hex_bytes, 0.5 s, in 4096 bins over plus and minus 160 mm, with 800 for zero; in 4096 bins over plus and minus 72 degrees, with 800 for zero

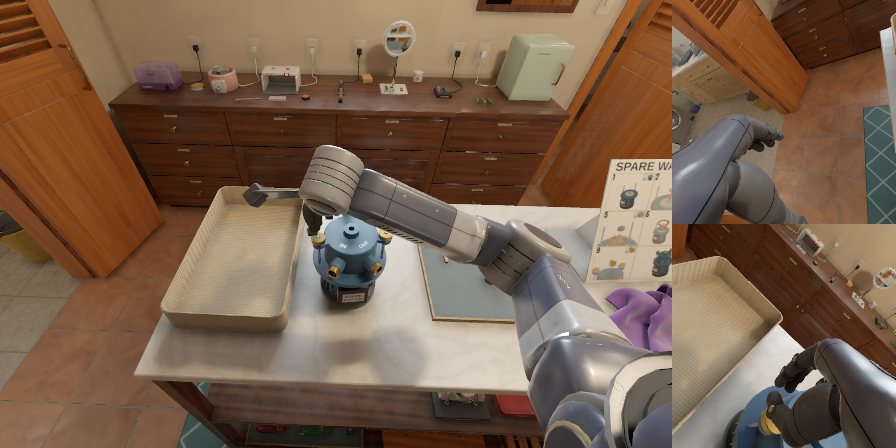R -35 437 425, -1 100 2, -13 -2 99, 13, tips 26 43 116, 21 70 127, 6 71 125, -10 40 65, -21 39 57. L -490 336 178, 0 100 0, 53 0 -85, 96, tips 15 12 123, 21 -106 124, 4 -106 125, -13 -107 122, -28 -104 102. Base. Head -12 45. Camera 643, 1 70 71, 100 -1 0

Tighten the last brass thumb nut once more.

7FB7DA76E80780380363176373C80481380A7F47FF7F38078008008007FB7FD80D7FF8047FE800800800000800800800800800800800800800800800800800800800800800800800800
